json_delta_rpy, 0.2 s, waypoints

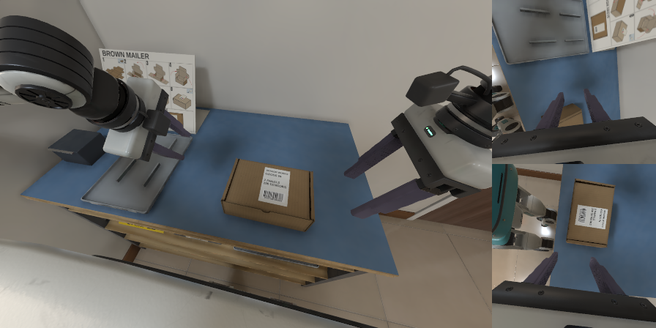R 356 -165 192, 1 24 -97, 100 -2 1, 80. L 408 240 191, 50 -1 -86, 86 -2 50, 50. Base. Head 12 50. Camera 145 16 478, 63 13 -77, 21 -98 0

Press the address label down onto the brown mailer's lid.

{"right": {"position": {"x": -4.7, "y": -25.9, "z": 9.9}, "rotation": {"roll": 1.5, "pitch": 0.3, "yaw": 0.0}}, "left": {"position": {"x": -0.1, "y": 0.3, "z": 0.1}, "rotation": {"roll": 0.1, "pitch": 0.0, "yaw": 0.1}}}
